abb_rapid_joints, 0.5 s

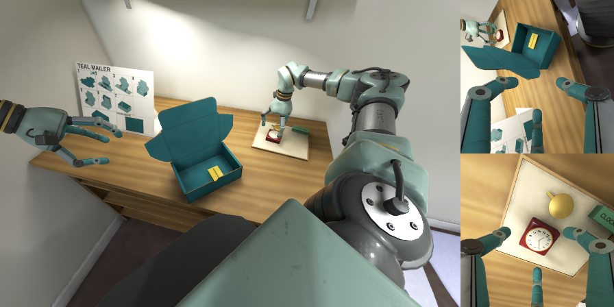R joints 99 78 -111 77 -113 93 -56, 426 -600 76, 0 0 -100, -90 -44 0, 96, tips 0 -56 147, 48 28 146, -49 28 147. L joints 75 19 -46 84 -124 117 154, 541 9 255, -10 -64 -77, -69 60 -41, 71, tips 0 43 146, 38 -22 146, -38 -22 147. Torso joints 357. Base. Head -40 48. Camera 95 -44 570, 51 -43 -75, -64 -77 1
T_ROB_R: MoveAbsJ [98.6,78.1,-110.7,77.3,-113.0,93.1,-55.6], vmax, fine, tool0;
T_ROB_R: g_MoveTo 96.1;
T_ROB_R: Set_thumb [0.0,-56.3,146.7];
T_ROB_R: Set_index [47.9,27.8,146.4];
T_ROB_R: Set_middle [-48.9,28.4,146.9];
T_ROB_L: MoveAbsJ [74.8,19.4,-45.6,83.9,-124.1,117.3,153.7], vmax, fine, tool0;
T_ROB_L: g_MoveTo 70.8;
T_ROB_L: Set_thumb [0.0,43.0,146.5];
T_ROB_L: Set_index [37.7,-21.8,146.4];
T_ROB_L: Set_middle [-37.9,-21.8,146.8];
Set_torso [357.2];
Set_base [0.0,0.0,0.0];
Set_head [-39.6,48.1];

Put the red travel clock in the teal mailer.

T_ROB_R: MoveAbsJ [91.0,76.7,-110.2,75.4,-108.6,84.1,-53.1], vmax, fine, tool0;
T_ROB_R: g_MoveTo 96.3;
T_ROB_R: Set_index [48.0,27.6,146.4];
T_ROB_R: Set_middle [-48.8,28.4,147.0];
T_ROB_L: g_MoveTo 71.0;
T_ROB_L: Set_thumb [0.0,43.2,146.5];
T_ROB_L: Set_index [37.4,-21.5,146.3];
T_ROB_L: Set_middle [-37.7,-22.1,146.7];
Set_base [0.2,0.0,0.0];
